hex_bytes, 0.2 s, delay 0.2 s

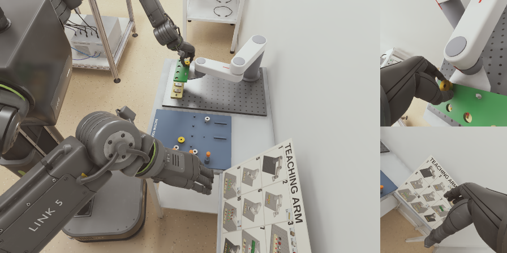R -6 451 187, 1 100 0, 100 -1 5, 81, tips 13 -10 103, 18 89 104, 3 90 105, -11 90 102, -24 88 86. L 3 689 811, -2 100 -1, -75 -2 -66, 10, tips 13 -25 104, 12 -57 105, 6 -37 56, -8 -34 50, -17 -33 46. Base. Camera 807, 2 82 57, 100 -2 0

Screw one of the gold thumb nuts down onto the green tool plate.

7FB8038038008008000008008008008008008008008008008008008008008008008008078098127EBA86FFF7F586281F7E579381E800800800800800800800800800800800800
